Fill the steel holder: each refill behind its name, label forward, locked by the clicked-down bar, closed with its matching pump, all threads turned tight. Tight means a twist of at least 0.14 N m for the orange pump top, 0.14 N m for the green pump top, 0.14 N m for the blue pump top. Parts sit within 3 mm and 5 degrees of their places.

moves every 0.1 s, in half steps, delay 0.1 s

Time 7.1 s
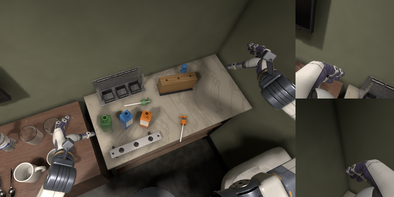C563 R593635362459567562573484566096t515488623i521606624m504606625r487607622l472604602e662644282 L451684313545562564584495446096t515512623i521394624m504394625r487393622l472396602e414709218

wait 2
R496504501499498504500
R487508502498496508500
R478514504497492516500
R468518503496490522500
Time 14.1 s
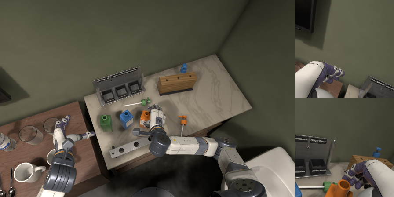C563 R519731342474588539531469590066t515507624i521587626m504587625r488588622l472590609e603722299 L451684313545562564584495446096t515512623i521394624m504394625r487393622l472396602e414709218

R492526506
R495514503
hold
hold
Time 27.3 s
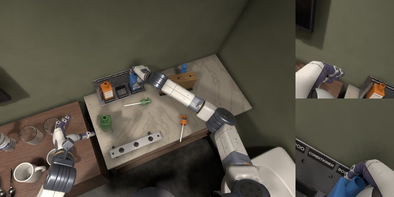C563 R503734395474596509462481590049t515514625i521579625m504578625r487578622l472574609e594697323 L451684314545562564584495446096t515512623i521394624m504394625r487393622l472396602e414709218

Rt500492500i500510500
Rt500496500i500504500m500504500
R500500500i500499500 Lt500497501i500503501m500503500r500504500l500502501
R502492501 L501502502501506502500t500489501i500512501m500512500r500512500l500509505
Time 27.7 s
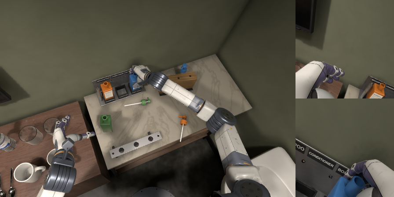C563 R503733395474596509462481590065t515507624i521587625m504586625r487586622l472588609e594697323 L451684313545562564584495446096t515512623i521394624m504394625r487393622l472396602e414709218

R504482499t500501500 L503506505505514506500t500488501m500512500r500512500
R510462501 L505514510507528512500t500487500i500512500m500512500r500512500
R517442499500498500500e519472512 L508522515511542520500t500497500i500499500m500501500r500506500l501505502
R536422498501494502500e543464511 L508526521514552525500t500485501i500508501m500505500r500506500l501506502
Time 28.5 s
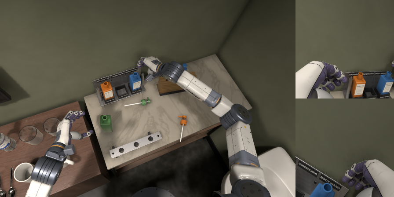C563 R516712393470595509455478587062t515508624i521585625m504586625r487586622l472588609e607689324 L455692319559568544542521412060t516486625i521413626m504411625r488412622l474414610e411705208

R587428446503482509500 L514530525519562528500t499509500i500499500m500501500
R587430440502480509500 L514528525517562528500m500501500
R587432438502480509500 L515528525517564528500e511508562
R588436436502480507500 L517528526518564530500
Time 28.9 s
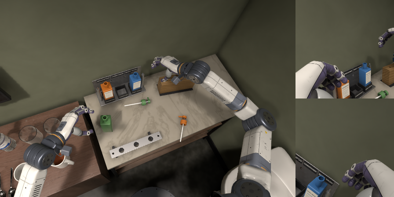C563 R532697382464593507446473580062t515508624i521585625m504586625r487586622l472588609e627683317 L457698323560575527497536407065t515492625i521413626m504412625r488412622l473414610e408701212

R584438435503480509500 L518530524518564530500
R584442429503480509500 L518530524518562530500
R583444424503480509500 L518530524516564530500
R576450425502482509500 L518528524516562530500
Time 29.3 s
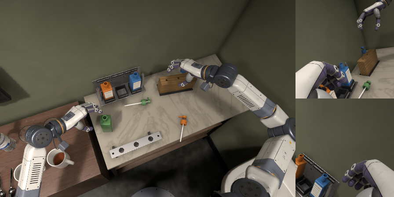C563 R549685369458591505438467571062t515508624i521585625m504586625r487586622l472588609e646674305 L461704327552584512451541423066t515494624i521413626m504412625r488412622l473414610e412703227

R568456431502484507500 L518528524516564530500
R551468446500488506500 L518530524516562530500
R533480466501492504500 L518530522517562528500
R517490484 L517528522517558528500
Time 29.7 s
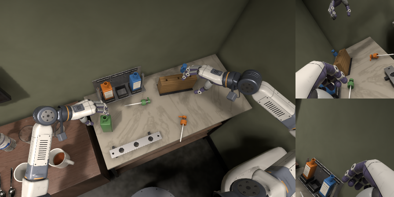C563 R561677356453588503433463564062t515508624i521585625m504586625r487586622l472588609e660660288 L464710332537593502417534457066t515494624i521413626m504412625r488412622l473414610e418700245

L517526520515554525500
L514520517513542520500
L510514509506528514500
L503506505504514507500
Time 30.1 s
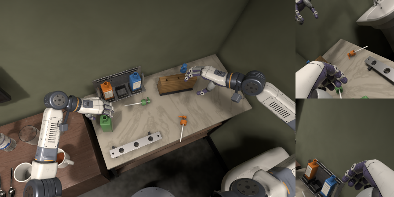C563 R562676355453588502432462563062t515508624i521585625m504586625r487586622l472588609e662656285 L467715335523597501403523491066t515494624i521413626m504412625r488412622l473414610e424695258

hold
hold
L500500500500500500500
hold
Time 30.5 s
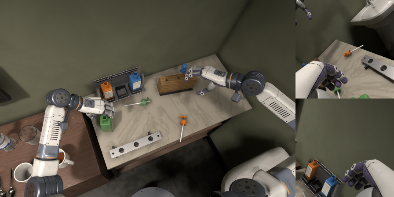C563 R562676355453588502432462563062t515508624i521585625m504586625r487586622l472588609e662656285 L466716335521598501402521495066t515494624i521413626m504412625r488412622l473414610e426694260

L502506501
L502520499
L502540499
L504562499
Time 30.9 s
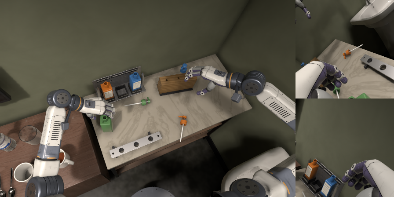C563 R562676355453588502432462563062t515508624i521585625m504586625r487586622l472588609e662656285 L467718335521598501402521495066t515494624i521413626m504412625r488412622l473414610e426694260

L506572502
L506572500
L504556501
L502538499
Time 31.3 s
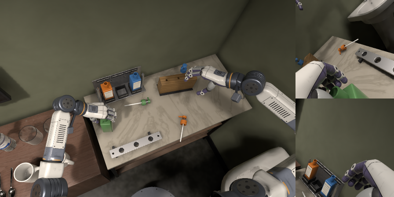C563 R562676355453588502432462563062t515508624i521585625m504586625r487586622l472588609e662656285 L468732335521598501402521495066t515494624i521413626m504412625r488412622l473414610e428699258

L500522500
L500510500
hold
hold
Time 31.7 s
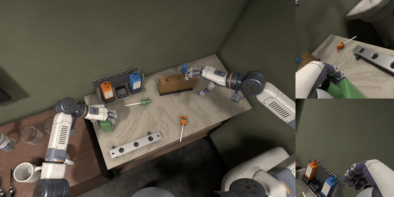C563 R562676355453588502432462563062t515508624i521585625m504586625r487586622l472588609e662656285 L468736335521598501402521495066t515494624i521413626m504412625r488412622l473414610e429701258

Lt500497500i500502500m500504500r500504500l499499499
Lt500488500i500510500m500512500r500512500l499508499
Lm500512500r500512500l499507499
Lt500489500i500511500m500512500r500512500
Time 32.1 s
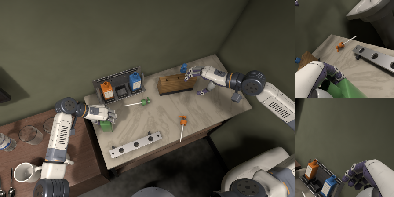C563 R562676355453588502432462563062t515508624i521585625m504586625r487586622l472588609e662656285 L468736335521598501402521495054t515488625i521419626m504419626r488419622l473419611e429701258

Lt500502500m500501500r500501500
Lt500498499i500502499m500501499r500501500l500505500
Lt501485498i500506499m500503499r500502500
Lt502473495i500511498m500507498r500503499
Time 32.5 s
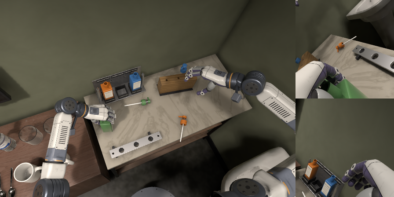C563 R562676355453588502432462563062t515508624i521585625m504586625r487586622l472588609e662656285 L468736335521598501402521495049t515487624i521424626m504423625r487423622l472423609e429701258

Lt502470493i500514497m500508498r500504499
L500492500t502472494r500505499
L502484501t502471493i499517497m500510498l500503500
L505470506500494500500
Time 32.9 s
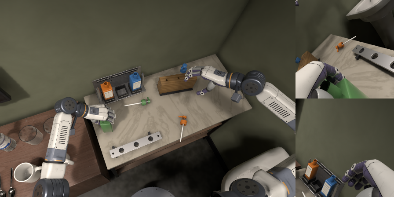C563 R562676355453588502432462563062t515508624i521585625m504586625r487586622l472588609e662656285 L468735335521598501402521495045t516484624i521424625m504424625r487424622l472426609e429701258

L507460511500488500500e489486501
L515456527500470500500e488490497
L524464545500450500500
L531472559500436500500
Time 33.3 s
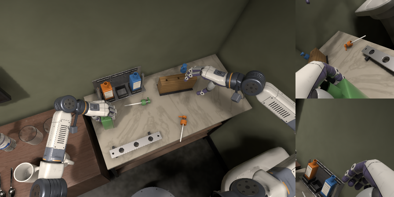C563 R562676355453588502432462563062t515508624i521585625m504586625r487586622l472588609e662656285 L470728339520598504404520481045t516485624i521424626m503425625r487424622l472429609e428699258

L532476560502434501500t500470493m501509498
L534474560502434501500
L534474560502434499500
L534474562502434499500
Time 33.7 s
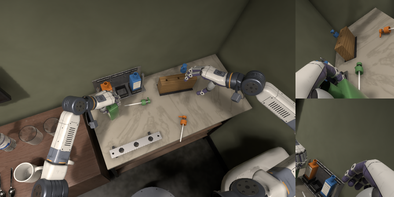C563 R562676355453588502432462563062t515508624i521585625m504586625r487586622l472588609e662656285 L476723352516598512422520441045t516485625i521425626m504425625r487424622l472429609e429701257

L536476563502434501500
L536474563502432501500
L536474563502432501500t499470493r501504499
L531478563502432501500
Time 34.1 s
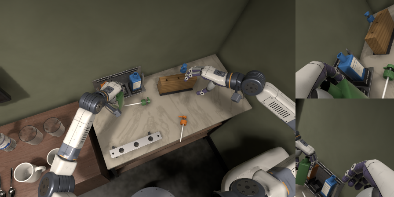C563 R562676355453588502432463563062t515508624i521585625m504586625r487586622l472588609e662656285 L483719364510598518456520413045t516485625i521425626m504425625r487424622l472429609e434700262

L527486564501434502500
L518496566501432502500
L507506567501432502500
L500516563502436501500e578478546
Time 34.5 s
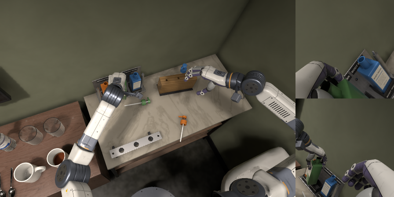C563 R562676355453588502432463563062t515508624i521585625m504586625r487586622l472588609e662656285 L487717377501598520499520402045t515485624i521425626m504425625r488424621l472429609e447699272

L498520558501442502500e567460547
L497516545499456502500e549454538
L495510530499470502500e536462527
L495504515501484502500e519480514
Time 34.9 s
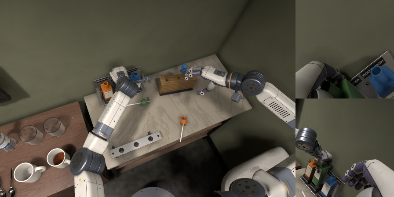C563 R562676355453588502432463563062t515508624i521585625m504586625r487586622l472588609e662656285 L487721388494598519533520408045t515485624i521425626m504425625r488424621l472429609e460693281

hold
hold
L501498498500500500500
hold
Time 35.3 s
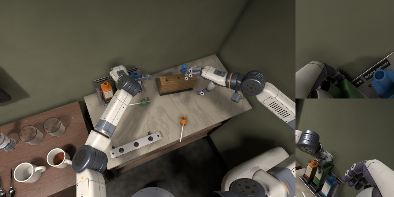C563 R562676355453588502432462563062t515508624i521585625m504586625r487586622l472588609e662656285 L486721389492598519537521409045t515485624i521425626m504425625r488424621l472429609e462690282

L500498500
hold
L500496500499502498500
L498498499497504495500e489490501
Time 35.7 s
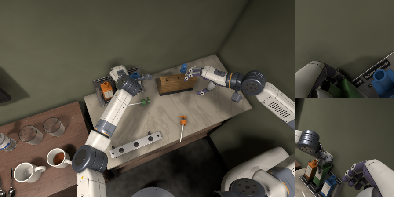C563 R562676355453588502432462563062t515508624i521585625m504586625r487586622l472588609e662656285 L486721389492598519537521409045t515485624i521425626m504425625r488424621l472429609e462690282

L496498501497504491500
L493498502497506489500e483486501
L493498502495506488500
L495496503497506491500e485484502
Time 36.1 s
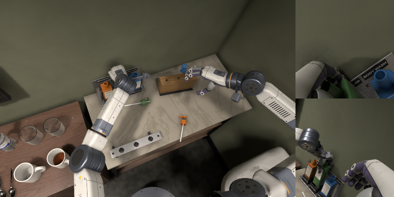C563 R562676355453588502432462563062t515508624i521585625m504586625r487586622l472588609e662656285 L485722389499599517535516408045t514485624i521425626m504425625r488424621l472429609e460688283

L500502500
L498510499e489492501
L501526498e492496500
L498538499e494496500
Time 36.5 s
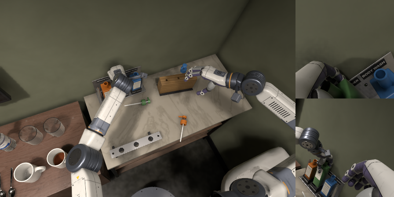C563 R562676355453588502432462563062t515508624i521585625m504586625r487586622l472588609e662656285 L485723389503599516533514407045t514485624i521425626m504425625r488424621l472429609e458687283

L500542500e498498501
L501552498e499500502
L501554502t504470493r500503500e502504501
L501556504
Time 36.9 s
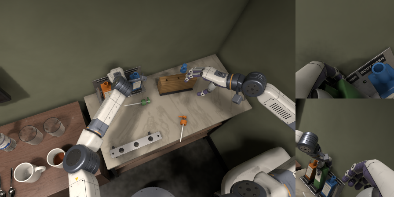C563 R562675353453588503432462563062t515508624i521585625m504586625r487586622l472588609e661656285 L485727389502598517534515407044t512484624i520425626m504425625r488424621l472429609e456684283

L504546507
hold
L505526506498500499500
hold
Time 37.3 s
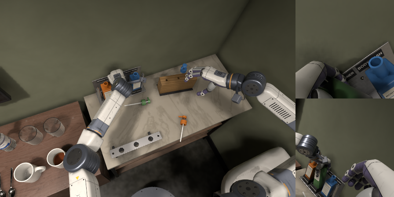C563 R562676354453588502432462563062t515508624i521585625m504586625r487586622l472588609e662656285 L485730389502599516534514407045t511485624i520426626m504425625r487425622l472429609e457685283

hold
L503516503
L502506501
L505498504498498506500
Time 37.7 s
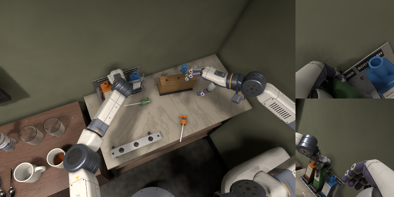C563 R562676354453588502432462563062t515508624i521585625m504586625r487586622l472588609e662656285 L485730389503599515534514407045t511485624i520426626m504425625r487424622l472429609e457685283

L509490505496498513500r500504499e518476516
L515486505491498522500e535458523
L515484505490496526500e548454527
L515486506491496522500t502470493i500516496e552460522
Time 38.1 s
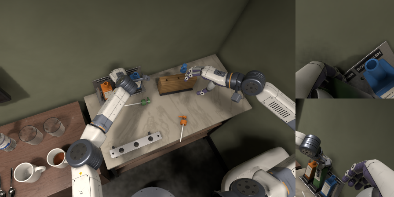C563 R562676355453588502432462563062t515508624i521585625m504586625r487586622l472588609e662656285 L486729389492599511533513407045t514485624i521425626m504425625r487425621l472429609e460681285

L509490505493498517500e542472514
L504492501e522484509
L502496499499500504500t500470493e509496505
Le501498502
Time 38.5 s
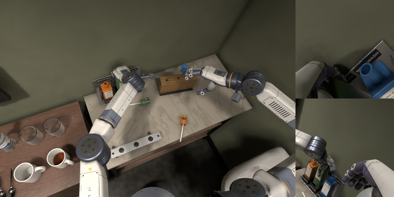C563 R562676355453588502432462563062t515508624i521585625m504586625r487586622l472588609e662656285 L487727390483598507534512407045t514485624i521425625m504425625r487425621l472429609e468675288

L500498500
hold
L499500498
L497502497498504499500
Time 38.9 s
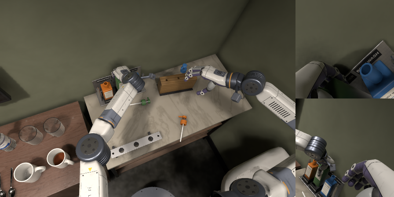C563 R562676355453588502432462563062t515508624i521585625m504586625r487586622l472588609e662656285 L487727390482598507534513407045t513485624i521425625m504425625r487425621l472429609e468675288

L497506497496506499500
L499508498
L501516498
L501526498t500470493r501503500l502500500
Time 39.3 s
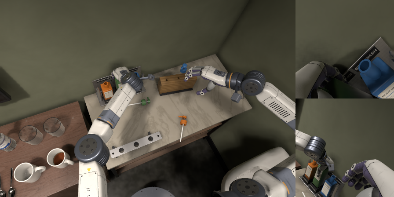C563 R562676355453588502432462563062t515508624i521585625m504586625r487586622l472588609e662656285 L487729390483598506531511406045t513485624i521425625m504425625r487425621l472429609e467676288

L502534499
L502538499
L500534500
L498524499
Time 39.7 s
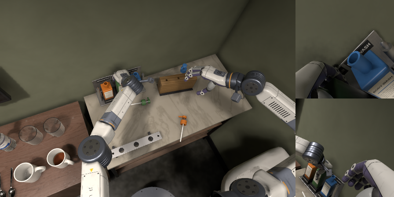C563 R562676355453588502432462563062t515508624i521585625m504586625r487586622l472588609e662656285 L487736389483598506531511406045t512485624i521425625m504425625r488425622l473428609e469678288

L500512500
hold
hold
hold
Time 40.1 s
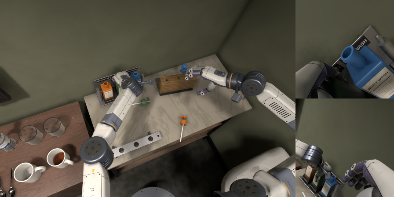C563 R562676355453588502432462563062t515508624i521585625m504586625r487586622l472588609e662656285 L487738389483598507531512406044t512485624i521425625m504425626r488425622l473428609e470680287

L498502501t501477496i500512498m500507498r500503500l500501500
L498502501498502499500t500492499i500504499m500502499r500501500l500501500
Lt500501500i500499500m500499500r500499500l500499500
Lt500503500i500497500m500496500r500496500l500496500
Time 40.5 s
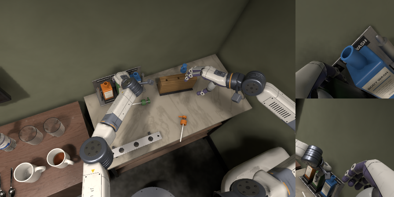C563 R562676355453588502432462563062t515508624i521585625m504586625r487586622l472588609e662656285 L487738389483598507531512406046t512486624i521425625m504425626r488425622l472429609e470680287

Lt500504500i500495500m500494500r500494500l500495500
Lt501505500i500492500m500490500r500493500l501487500
Lt502503500i500494500m500489499
Lt503500500i500497500m500489499
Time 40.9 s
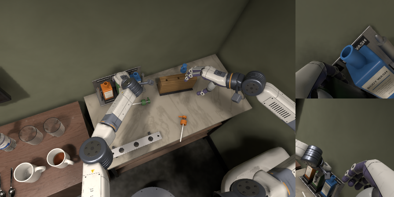C563 R562676355453588502432462563062t515508624i521585625m504586625r487586622l472588609e662656285 L487738389483598507531512406055t512491624i521418625m504423626r488418622l472419610e469680287

Lm500490499
Lm500490499
hold
L497502503t500499500m500491499
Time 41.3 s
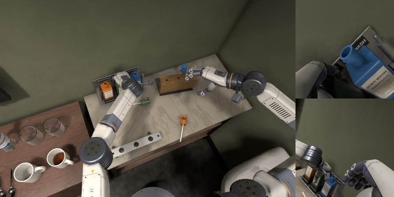C563 R562676355453588502432462563062t515508624i521585625m504586625r487586622l472588609e662656285 L487738389483598507531512406057t515490624i521417625m504419625r488417622l473415610e469680287

L498500501m501490500
hold
hold
hold
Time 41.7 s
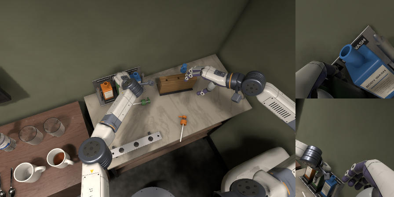C563 R562676355453588502432462563062t515508624i521585625m504586625r487586622l472588609e662656285 L487738388483598507531512406058t515489624i521417625m504416625r488417622l473414609e469681287

L497490503l499500500
L497476503m500494500
L497454503
L496434501
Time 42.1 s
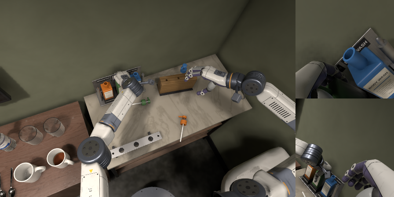C563 R562676355453588502432462563062t515508624i521585625m504586625r487586622l472588609e662656285 L487736389483598507531512405059t515489624i521417625m505414625r488417622l472414609e468680287

L501420490m499497500e466460502
L506420473499500496500m500502500l501500500e448454499
L516442440500498494500m500505500
L521474406501498490500m500506500
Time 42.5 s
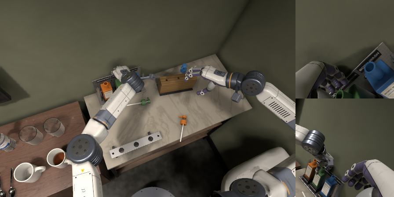C563 R562676355453588502432462563062t515508624i521585625m504586625r487586622l472588609e662656285 L489719384485599507531511406059t515489624i521417625m504413625r488417622l473414609e457672287

L528512385500498487500
L528538377498498487500m500507500e425538459
L529558373498498487500m500506500e437542459
L529554379500498487500
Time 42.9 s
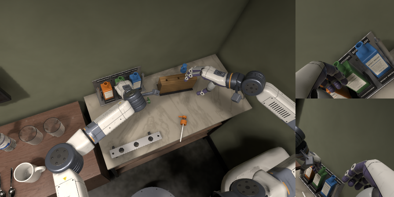C563 R562676355453588502432462563062t515508624i521585625m504586625r487586622l472588609e662656285 L494723363492599508533510406057t515489624i521417625m504417625r488417622l473414609e445676281

L530554377498498487500
L530552377498498487500
L530554376500498487500e469552456
L529554379500498487500e475548457
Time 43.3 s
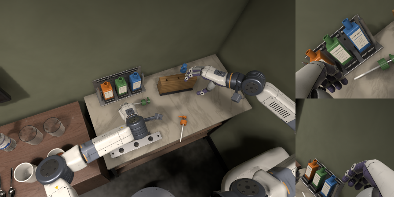C563 R562676355453588502432462563062t515508624i521585625m504586625r487586622l472588609e662656285 L500733339501600509535508407057t515489624i521417625m504418625r488417622l473414609e435686272

L529550388499498489500e481546459
L526544397499500489500e489544461
L521532423500500492500e492534471
L513522450e495522482
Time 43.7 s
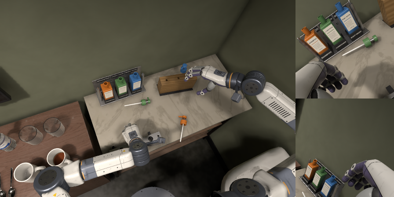C563 R562676355453588502432462563062t515508624i521585625m504586625r487586622l472588609e662656285 L505742318508599509536506407057t515489624i521417625m504418625r488417622l473414609e431695264

L507510477
L502504492498500499500
hold
hold
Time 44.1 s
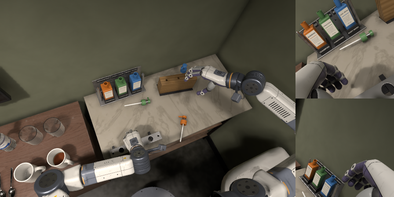C563 R562676355453588502432462563062t515508624i521585625m504586625r487586622l472588609e662656285 L507744313509599509536505407057t515489624i521417625m504418625r488417622l473414609e431698262

hold
L500514500
L500530500
L500550500
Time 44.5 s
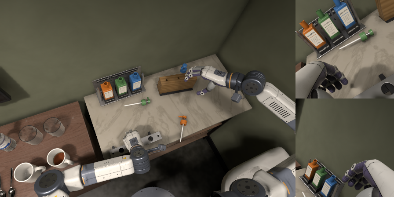C563 R562676355453588502432462563062t515508624i521585625m504586625r487586622l472588609e662656285 L507746313509599509536505407057t515489624i521417625m504418625r488417622l473414609e431698262

L500556500
L500550500
L500532500e501508496
hold
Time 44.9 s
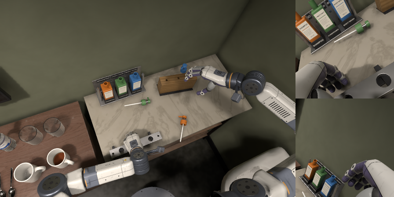C563 R562676355453588502432462563062t515508624i521585625m504586625r487586622l472588609e662656285 L507756313509599509536505407057t515489624i521417625m504418625r488417622l473414609e432703259

L500504500
hold
hold
Lt500488500i500512500m500512500r500512500l500511500
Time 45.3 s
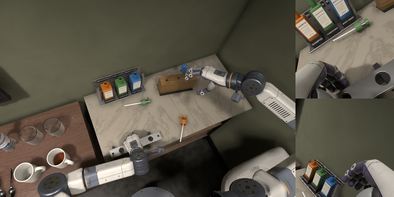C563 R562676355453588502432462563062t515508624i521585625m504586625r487586622l472588609e662656285 L507757313509599509536505407057t515489624i521417625m504418625r488417622l473414609e432703259

hold
Lt500489500i500512500m500511500r500512500l500510500
Lt500498500i500501500m500500499l500505500
Lt501487498i500505499m500502499r500502499
